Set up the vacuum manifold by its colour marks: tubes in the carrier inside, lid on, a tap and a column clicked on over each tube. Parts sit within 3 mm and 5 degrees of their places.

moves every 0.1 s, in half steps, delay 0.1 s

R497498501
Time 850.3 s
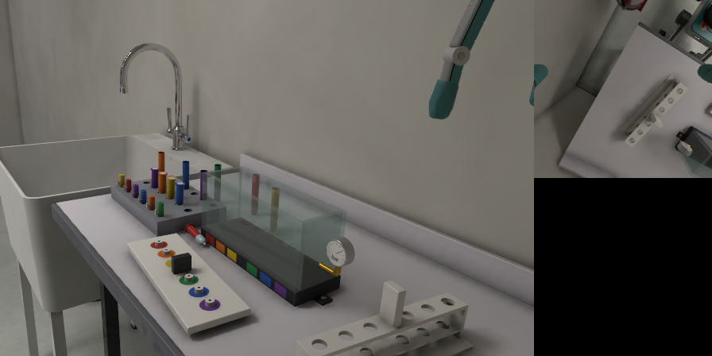C518 R556516334500600500438500578175t500404700i583548700m417548700e512425258

B500503501
B501510503
R493496503 B502520507
B503530511
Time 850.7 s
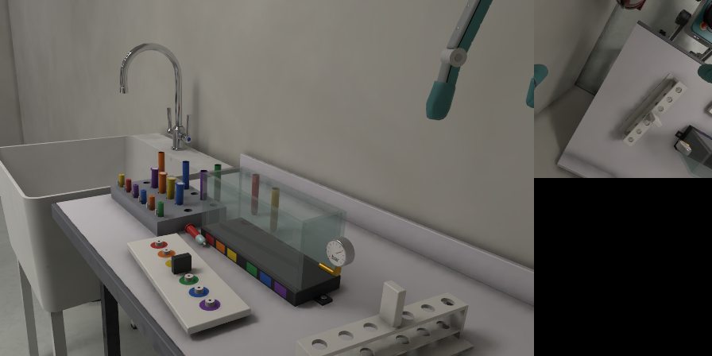C518 R555516336499600501438499578175t500404700i583548700m417548700e511425260

B503539514
B504547516
B505554519
B505559522
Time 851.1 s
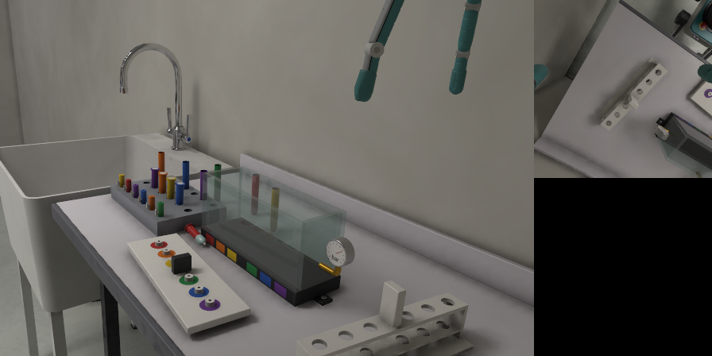C518 R546516355500600500435500576175t500404700i583548700m417548700e505424279

B505563523
B505566524
B506568525
B505569525
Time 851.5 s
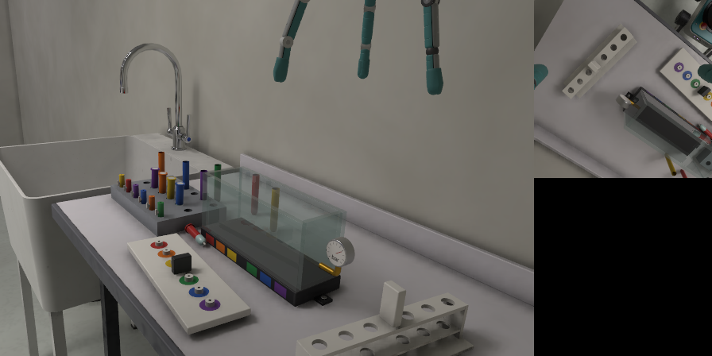C518 R526516392500600500429500570175t500404700i583548700m417548700e492424308

B505568524
B505565523
B505561522
B504555520
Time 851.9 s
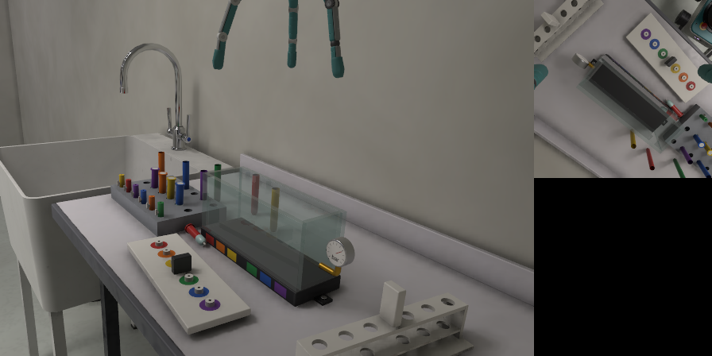C518 R504516424500600500424500565175t500404700i583548700m417548700e477425338

B504548518
B504540515
B503532512
B502523508
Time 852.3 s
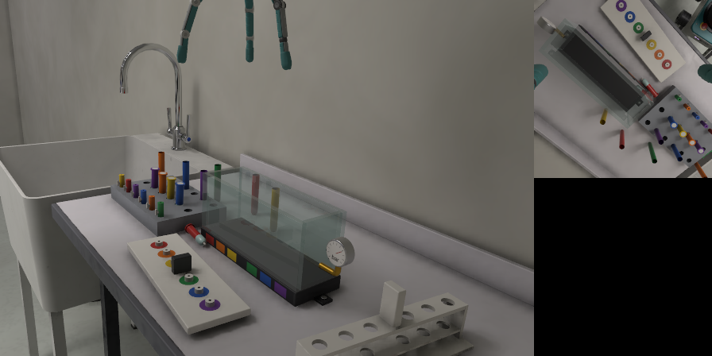C518 R488516446500600500421500561175t500404700i583548700m417548700e465426359

B501513505
hold
hold
hold
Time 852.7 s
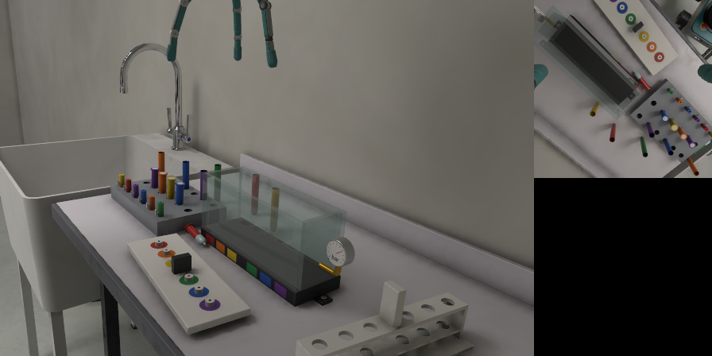C518 R484516451500600500420500560175t500404700i583548700m417548700e461426365

hold
hold
hold
R490496504 B500500500
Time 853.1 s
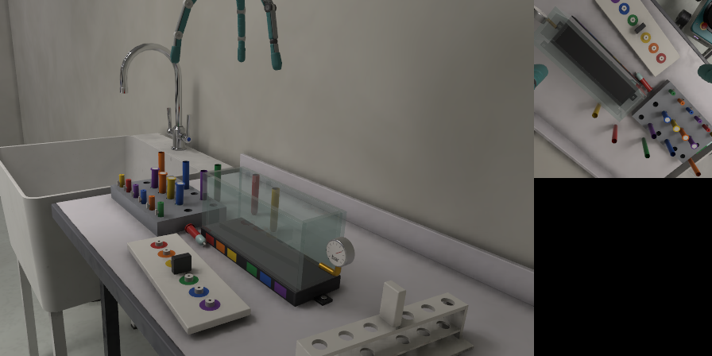C518 R485516450500600500420500560175t500404700i583548700m417548700e461426365

R491496502501500501500
R493498504505500503500
R490498509508500506500e502506490
R482496516514500509500e498502489
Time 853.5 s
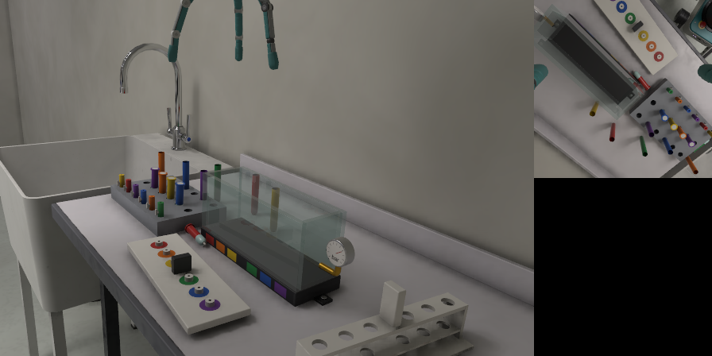C518 R484516451499600502420498560175t500404700i583548700m417548700e461426365

R477494523518500511500e496498487
R474490531523500514500e497502481
R474488537527502516500e497504476
R473482542533504519500e497506473
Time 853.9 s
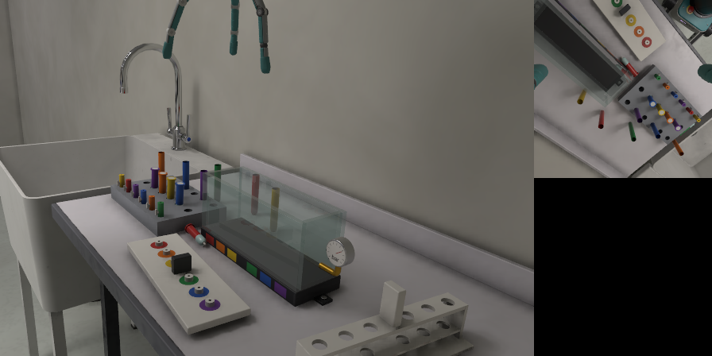C518 R481516455493599510421488560175t500404700i583548700m417548700e460425364

R476476548539506519500e496506469
R483468553543510518500e493504466
R494460556547516517500e494506463
R508452557550522517500e492508458
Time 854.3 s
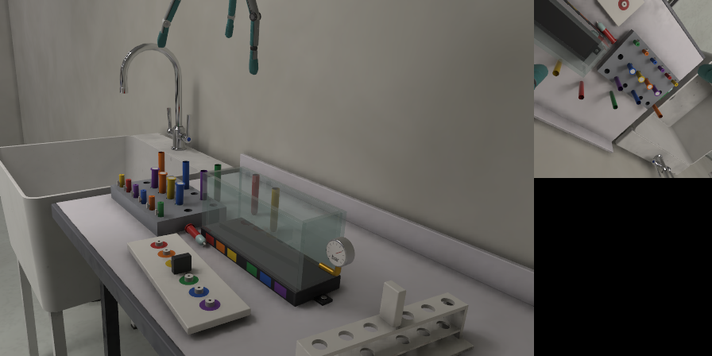C518 R477511465482593533426465557175t500404700i583548700m417548700e459424359

R528446555552528516500e491510457
R551442548553534514500e491510454
R576442537553542512500e490512453
R601444520551552509500e489514448
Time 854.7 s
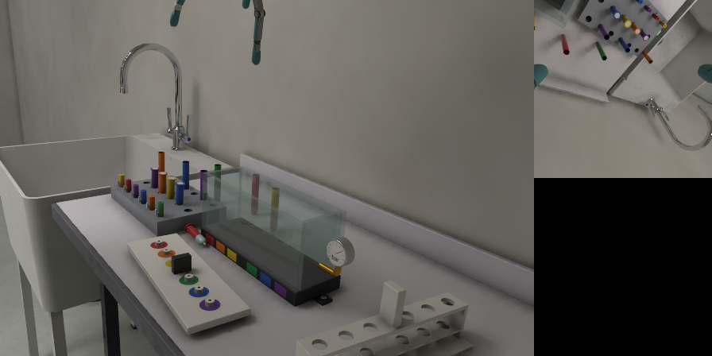C518 R482502476482577561439442554175t500404700i583548700m417548700e457424353

R626454497546560507500e487516447
R649468469539570505500e486518445
R666490437531576505500e486520445
R674516401521582505500e486522445
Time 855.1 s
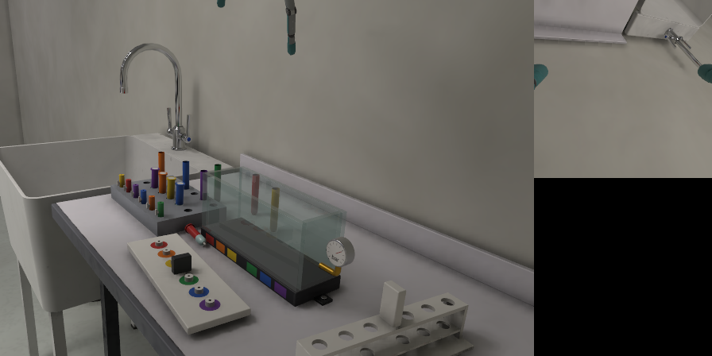C518 R506493477504558582461426555175t500404700i583548700m417548700e454425346

R674548364511588509500e486524445
R662582327498590513500e486526445
R641614291486590518500e486530445
R613638263475588520500e486534445
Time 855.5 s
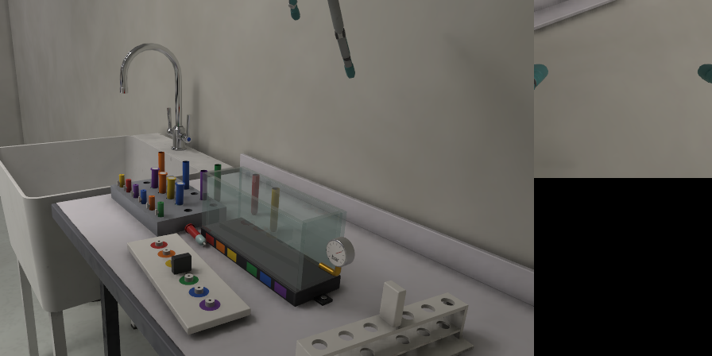C518 R537502454540555574495421561175t500404700i583548700m417548700e452428337

R579664237460582525500e488544444
R544672231446568527500e491556441
R512646261439544525500e499564450
R495612309436518522500e504568459
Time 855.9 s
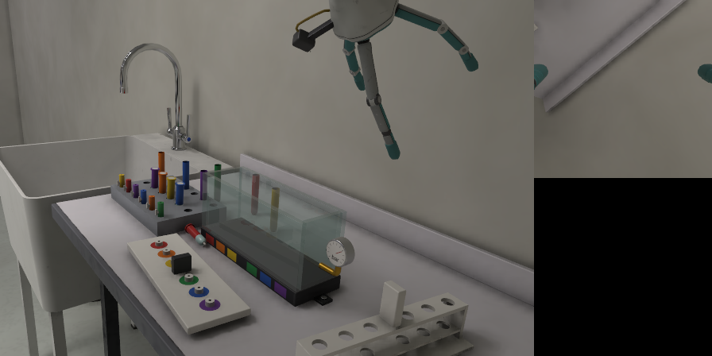C518 R553529410557573538532437571175t500404700i583548700m417548700e449435327

R490580356439498519500e510570469
R492552398445482520500e517576477
R493532426451472520500e521576484
R493520447456464520500e522574491
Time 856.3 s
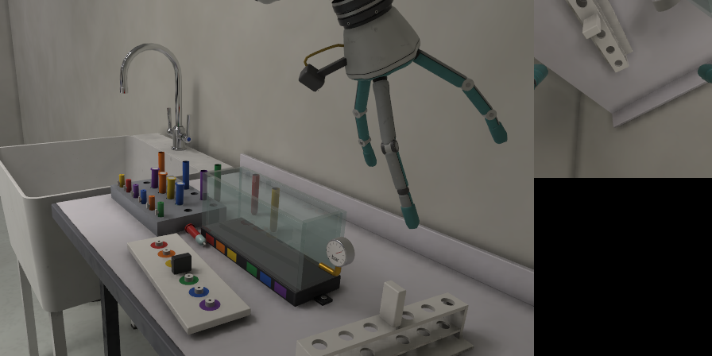C518 R552544383548587512537468587175t500404700i583548700m417548700e449445321

R489514461462460520500e524574497
R486510472468456521500e524568503
R483506481473454524500e525566507
R479504489477454526500e523558511
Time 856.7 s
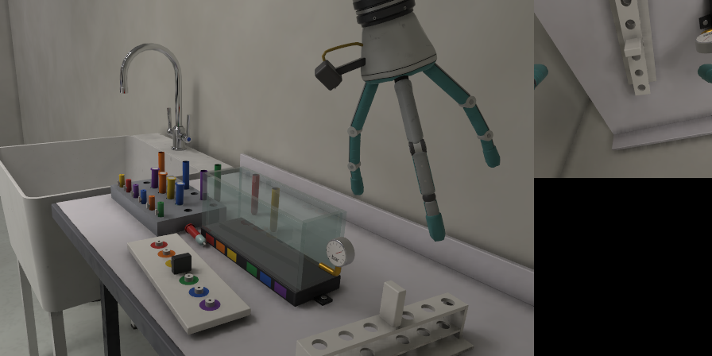C518 R550547376535594503517491598175t500404700i583548700m417548700e452456319

R476502497480454526500e525554516
R473500503484454525500e523550517
R470498505487454525500e522544518
R471496507492456524500e523544520
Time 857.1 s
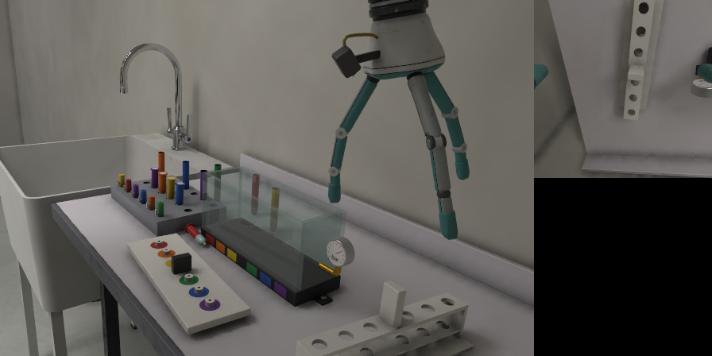C518 R545549375520598500491502600175t500404700i583548700m417548700e455464321

R471494510495460521500e519536518
R472492511496464520500e519536518
R475492511496468517500
R478492511499472514500
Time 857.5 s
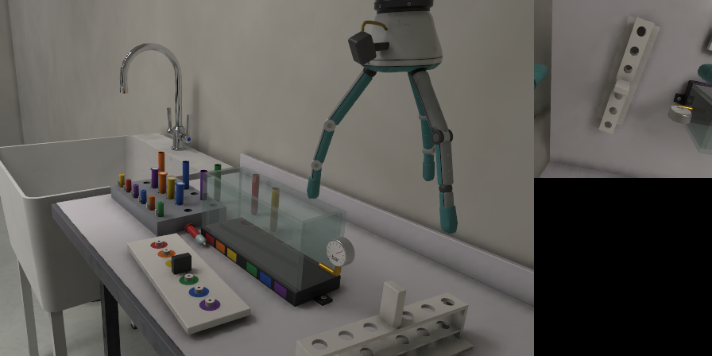C518 R540548377508600500468503595175t500404700i583548700m417548700e458470323

R481492509499476511500
R484492506501480510500
R487494504501486507500
hold
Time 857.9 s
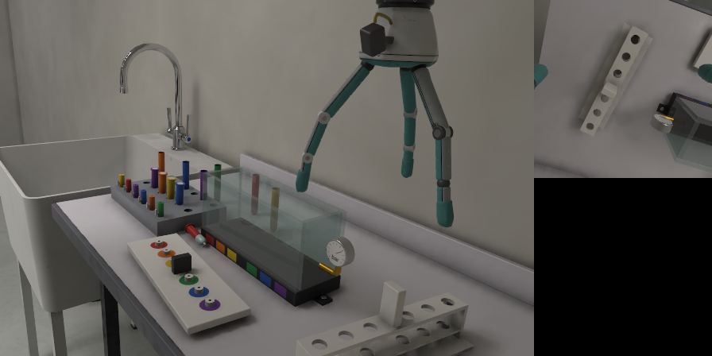C518 R537548378501600500455500589175t500404700i583548700m417548700e460472325

R493496501499496501500
hold
hold
R497496500500500500500
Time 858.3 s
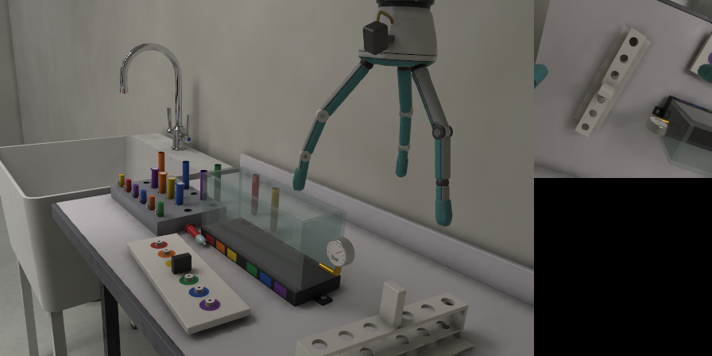C518 R536548378500600500452500588175t500404700i583548700m417548700e460473325

hold
Rt500501500i499500500m501500500
Rt500507500i494497500m506497500
R496494501t500512500i490494500m510494500
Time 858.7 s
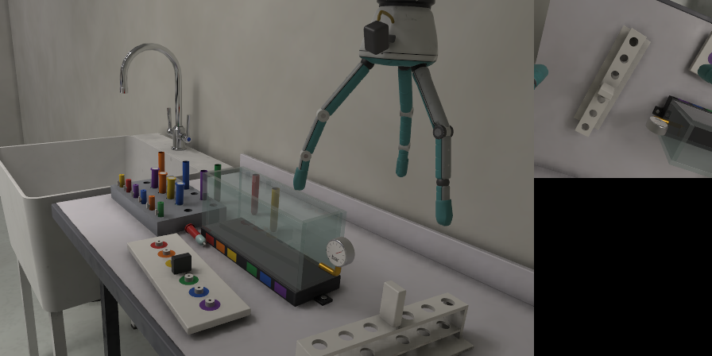C518 R537547378500600500452500588175t500405700i582548700m418548700e460473325

R497492500t500511500i490494500m510494500
Rt500511500i491494500m509494500
R499496499t500511500i491494500m509494500
R501498499t500511500i491495500m509495500
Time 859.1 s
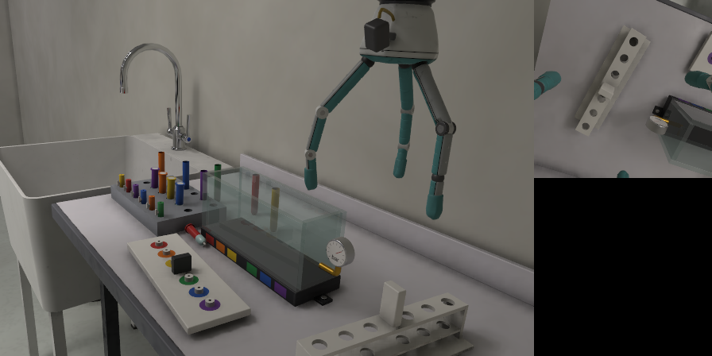C518 R537547378500600500452500588150t500418700i571541700m429541700e460473325

R501502499t500511500i490495500m510495500
R503504497t500511500i490495500m510495500
R503508497t500511500i490494500m510494500
R503510497t500511500i490494500m510494500
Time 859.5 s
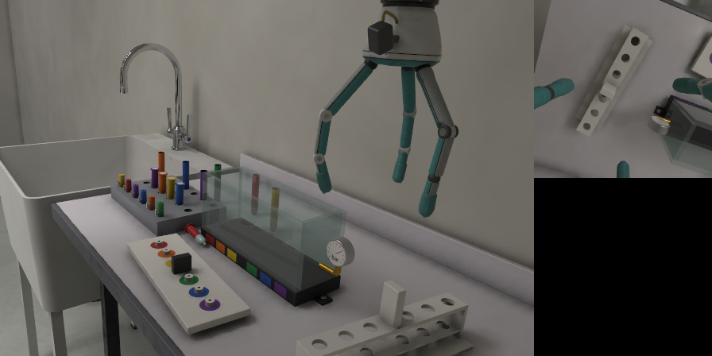C518 R538548378500600500452500588117t500435700i557533700m443533700e460474326

R504514499t500511500i490494500m510494500
R506516497t500511500i490494500m510494500
R506518497t500512500i490494500m510494500
R507520496t500512500i490494500m510494500
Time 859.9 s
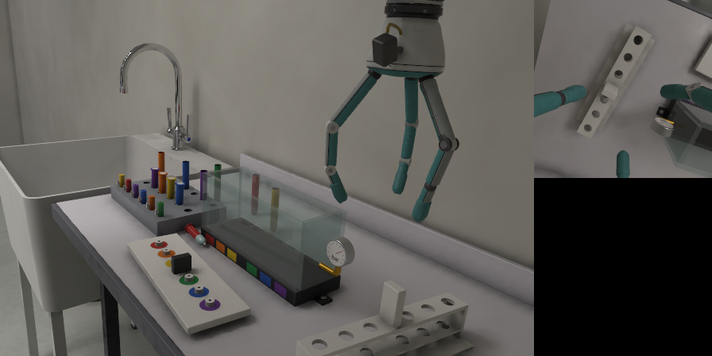C518 R539550378500600500452500588091t500448700i545526700m455526700e461475327

R507522496t500512500i490494500m510494500
R507524496t500512500i489494500m511494500
R507526496t500512500i489494500m511494500
R509528498t500513500i489494500m511494500
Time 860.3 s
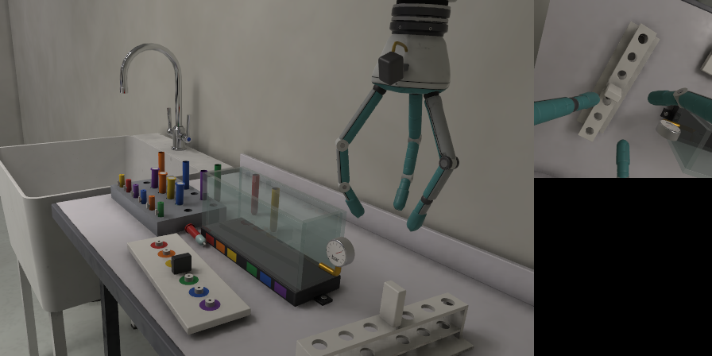C518 R541555377500600500452500588057t500466700i531518700m469518700e462476328

R509530498t500513500i489494500m511494500
R507530496t500503499i496498499m504498499
R507530496t500514495i482489494m518489494
R506530498501500499500t500502500i497498500m503498500
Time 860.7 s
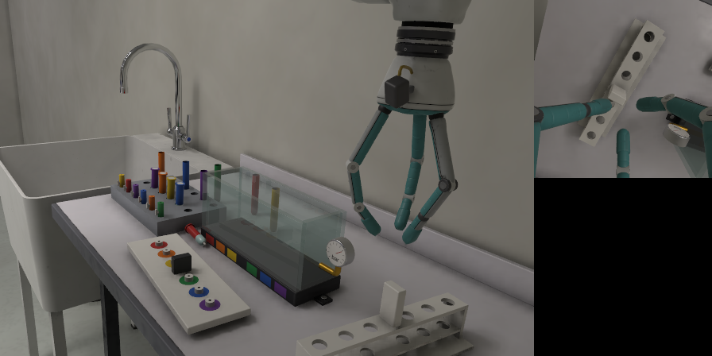C518 R543560377500600500452500588032t500478699i520512699m480512699e463478329

R506530497t500508498i490494497m510494497
R504530496t500495503i506503503m494503503
R503528497
R503526497
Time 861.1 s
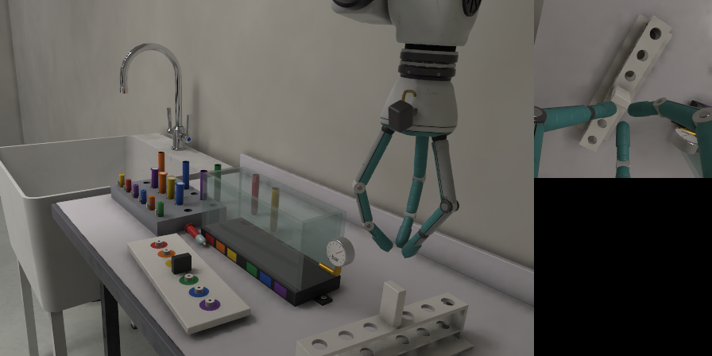C518 R544566376500600500452500588018t500483699i513507698m487507698e464480331

R501522499
R501520499
R500518500
R499516499
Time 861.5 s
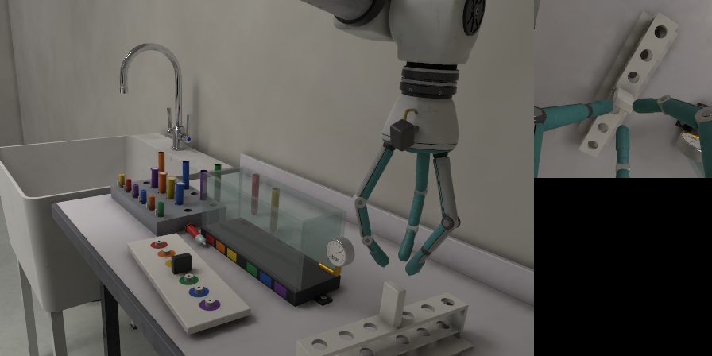C518 R545570376500600500452500588025t500481700i517509700m483509700e464481332

R499514499
R499510499
R497508500
R497506500
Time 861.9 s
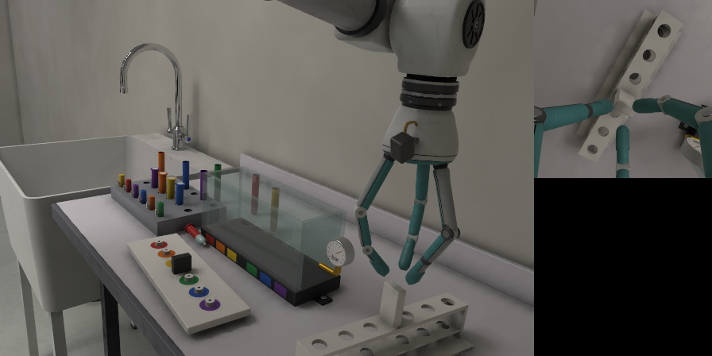C518 R546573376500600500452500588025t500481700i517509700m483509700e465483332

hold
hold
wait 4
R493494501
hold
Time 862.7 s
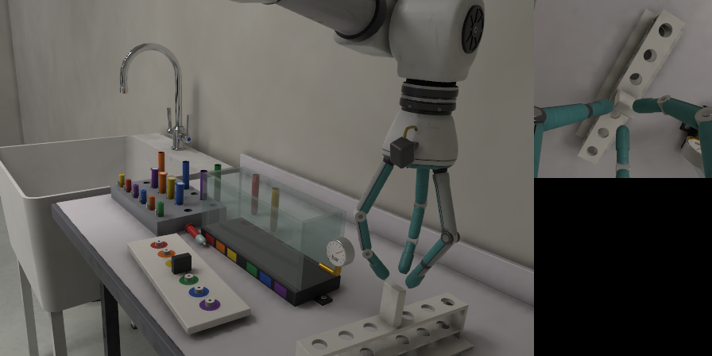C518 R546574376500600500452500588025t500481700i517509700m483509700e465483333

hold
R494494500
hold
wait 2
R499504499
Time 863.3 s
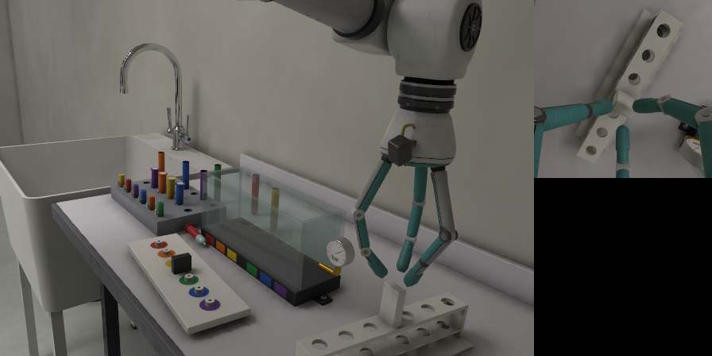C518 R545574376500600500452500588025t500481700i517509700m483509700e465483332

R500512497
R499522499
R497528500
R497528500
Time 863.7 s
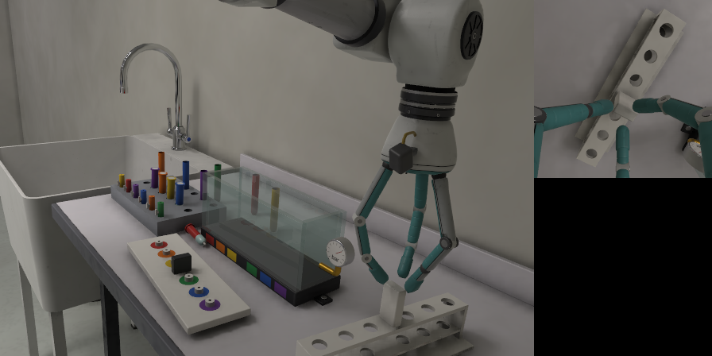C518 R546576376500600500452500588025t500481700i517509700m483509700e465483333

R497524500
R497514500
hold
hold
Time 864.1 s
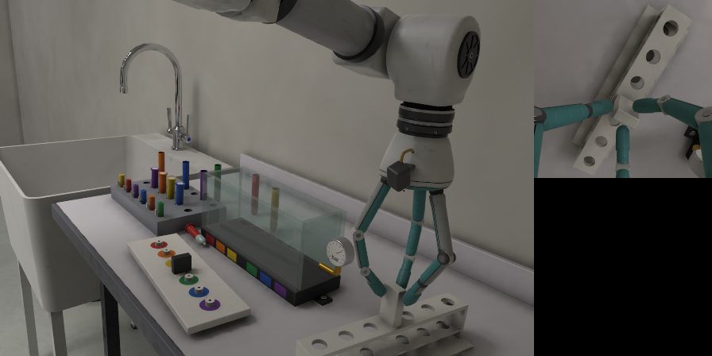C518 R546581376500600500452500588025t500481700i517509700m483509700e465485334

Rt500504500i497499500m503499500
Rt500506500i495498500m505498500
Rt500506500
Rt500501500i496497500m504497500
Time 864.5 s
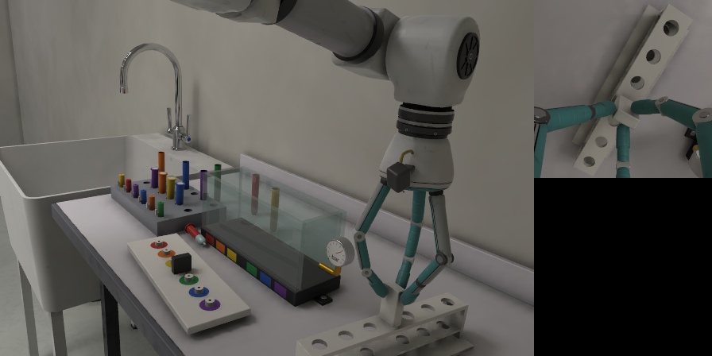C518 R546581376500600500452500588017t500485700i513508700m487508700e465485334

Ri496497500m504497500
Rt500503499i498499499m502499499
Rt500513496i488494495m512494495
Rt500522492i477487489m523487489
R496492498t500526489i470482484m531482484
R494464500t500523490i470482484
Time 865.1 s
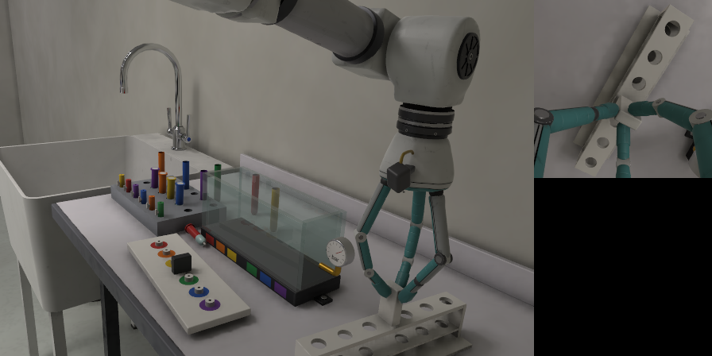C518 R546581376500600500452500588012t500488699i511507699m489507699e465485334

R496432498
R496398501500502500500t500521492
R493378504500504500500i470483485
R485372516500510500500
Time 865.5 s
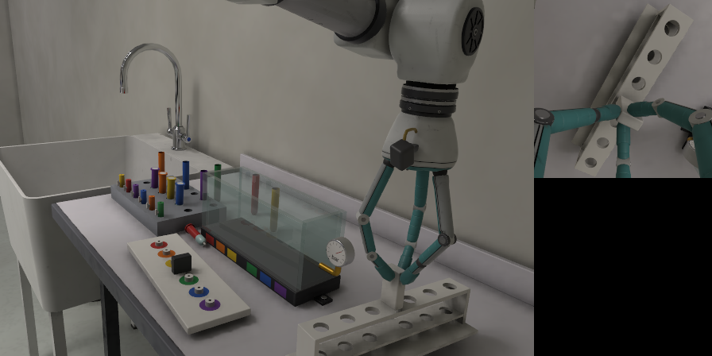C518 R546573376500600500453500588009t500491698i510506699m490507699e465482332

R477372528500518500500
R465384548500528500500
R458396559500536500500
R452412567500542500500
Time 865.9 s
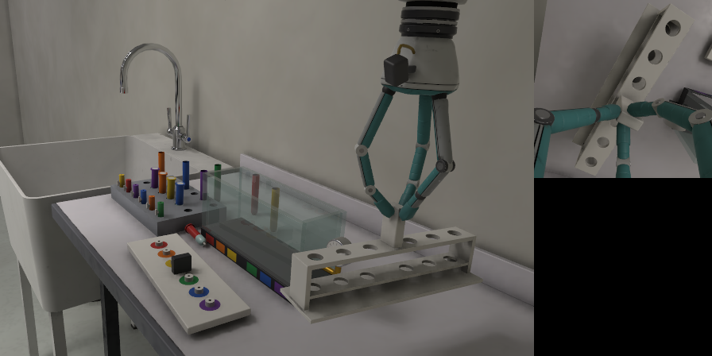C518 R543552380500600500461500592009t500491698i510506699m489507699e464478331

R451426571501544499500
R448438573501544499500i469484484m531483484
R448448573503544500500
R448456573503544500500
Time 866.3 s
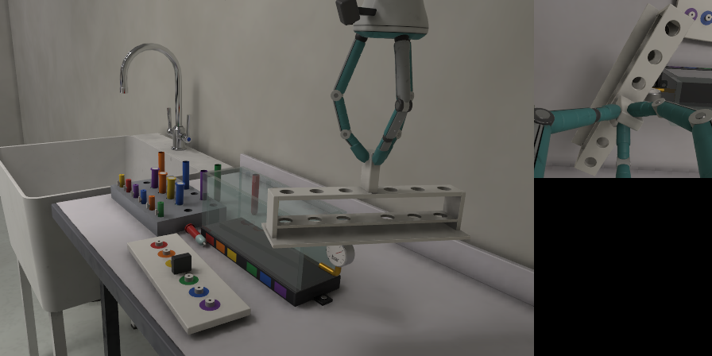C518 R536539391501600500484500599009t500491698i510506699m489507699e464478332

R449462572503546500500
R449468572503546500500
R449472575503546500500
R448476573503546500500
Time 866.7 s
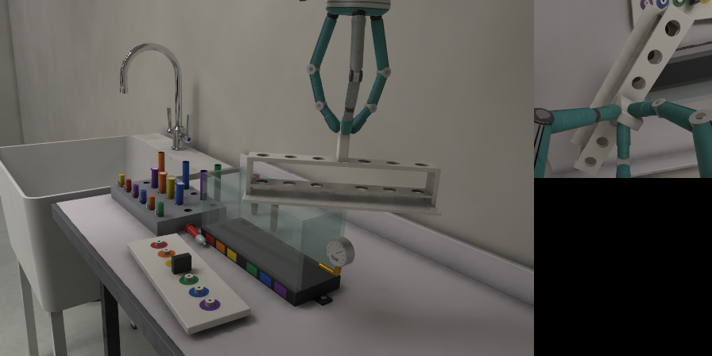C518 R528533404502600501510499599009t500491698i510507699m489507699e466481335

R448482573501544501500
R449484572503544500500
R449488572501544499500t500519492i469485484m532484484e516518539
R449492572503546500500e515516538
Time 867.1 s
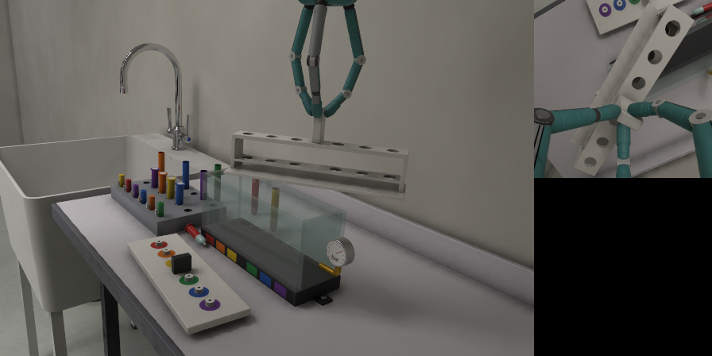C518 R520530416502600502535498593009t500491698i510507699m489507699e469484341

R448498573503546500500e515518541
R449504572503546500500e515520543
R449512572503544500500e512522540
R449524572503544500500
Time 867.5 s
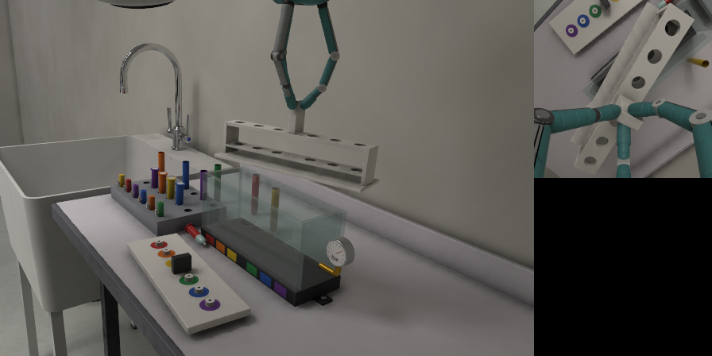C518 R512530428503600502559496581009t500491698i510507699m490507699e472487348

R452536567503542500500
R463546552503532500500
R473550532503520500500t500519493i468485484m532484483
R485536513
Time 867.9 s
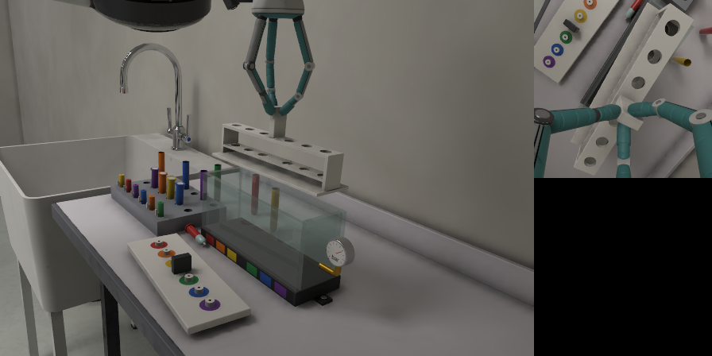C518 R505536440503600503576496565009t500491698i510507699m490507699e473492355

hold
R496502501500502500500
hold
hold
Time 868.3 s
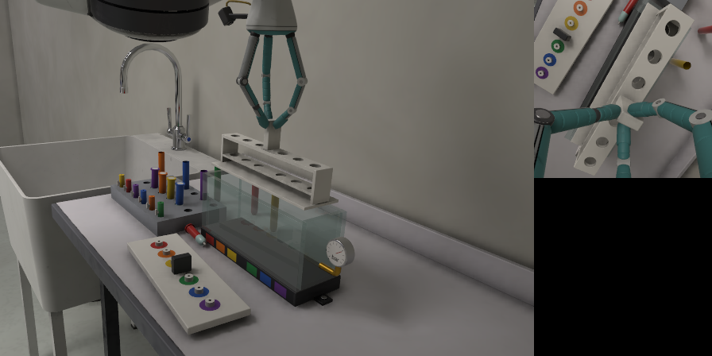C518 R503541442503600503579495561009t500491698i510507699m490507699e473493355

hold
R495498497501500499500t500518493i467486484m533484483
R492500497
R490506495
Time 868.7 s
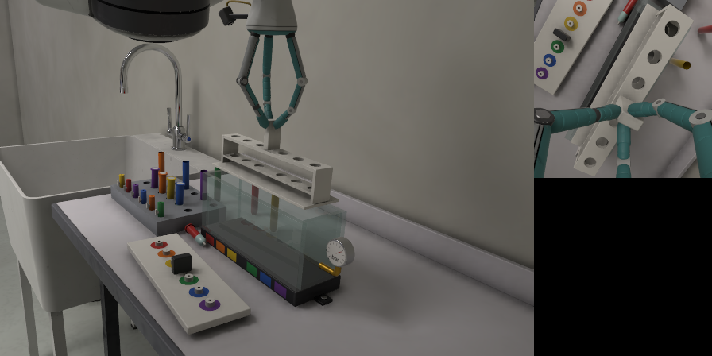C518 R503541442503600503579496561009t500491698i510507699m490507699e473493355

R492512497500500497500
R495530497
R496550498
R496566498
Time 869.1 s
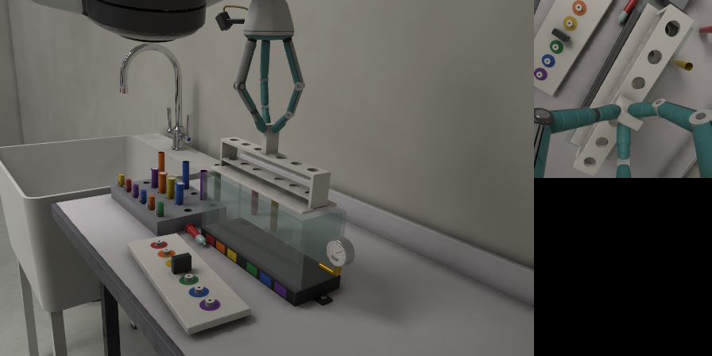C518 R503544441504600503579494561009t500491698i510507699m490507699e473494354

R496576498
R496580498
R497582500i466486483m534485483
R497580500
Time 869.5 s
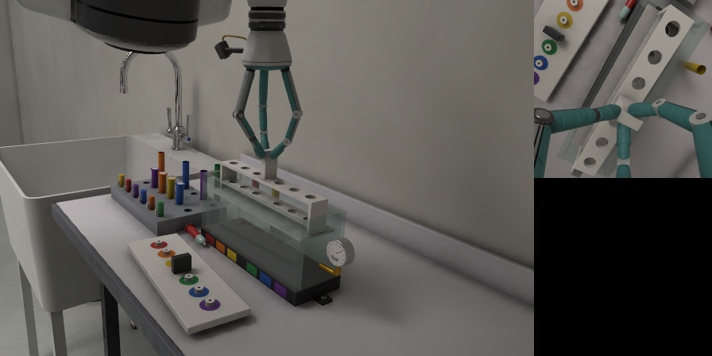C518 R503556441504600503579495561009t500491698i510507699m490507699e471496352

R497576500
R497564500
R496548498
R494528500
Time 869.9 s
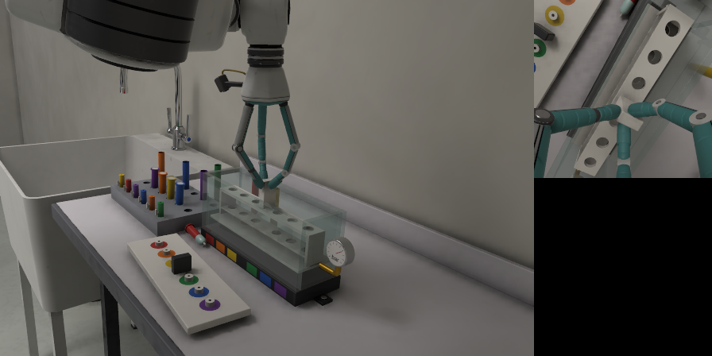C518 R503570441504600503579495561009t500491698i510507699m490507699e470500351

hold
Rt500517494
hold
hold
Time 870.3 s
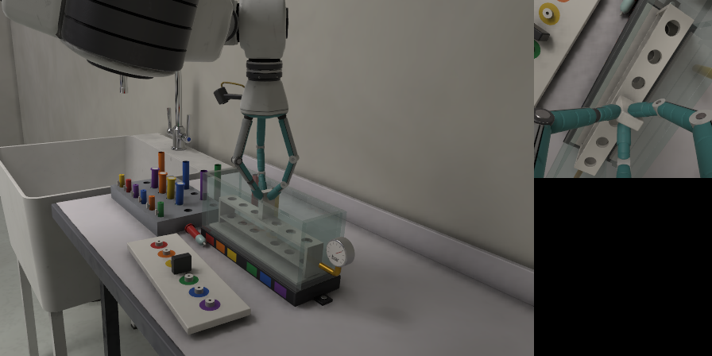C518 R502574441505600503579494561009t500491698i510507699m490507699e470501351

R497498500501500499500
hold
R497500500
R496500498
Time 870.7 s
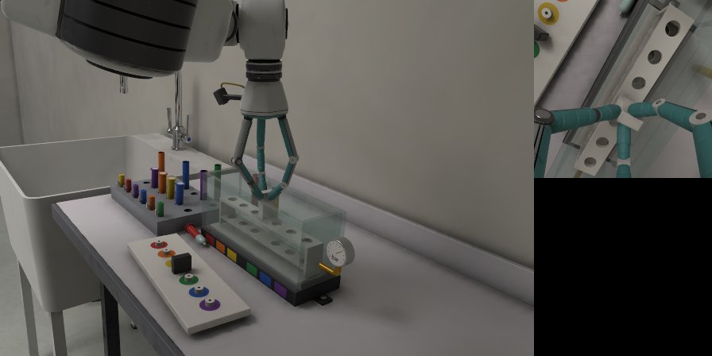C518 R503574441505600504579494561009t500491698i510507699m490507699e470501351

R496500498
R497500500t500512496i474490488m526489488
R497500500t500504499i491496497m509496497
Rt500499500i501500500m499500500
